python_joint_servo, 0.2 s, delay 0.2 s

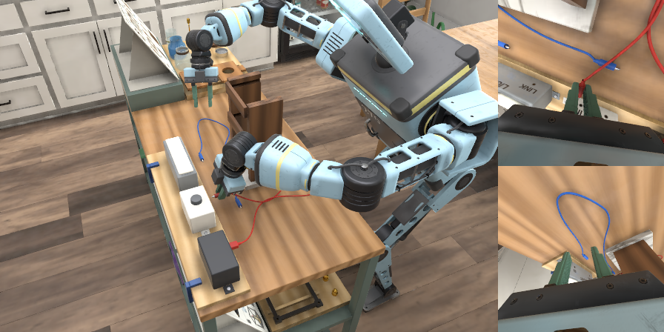R joints -28 122 57 84 124 -68 -51, 588 -356 115, 15 38 -91, -93 38 1, 38. L joints 123 13 -92 69 -90 68 -123, 655 8 45, 22 -28 -94, 0 96 -28, 11. Torso joints 314. Base. Camera 880 822 906, -27 -69 -67, -93 38 -2
right.servo_j([-0.489, 2.135, 0.999, 1.470, 2.173, -1.194, -0.891])
right.gripper.move(0.038)
left.servo_j([2.155, 0.235, -1.607, 1.198, -1.574, 1.182, -2.139])
left.gripper.move(0.011)
torso.move(0.314)
base.move(0.000, 0.000, 0.000)

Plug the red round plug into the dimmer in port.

left.servo_j([2.152, 0.243, -1.602, 1.171, -1.565, 1.185, -2.174])
left.gripper.move(0.000)
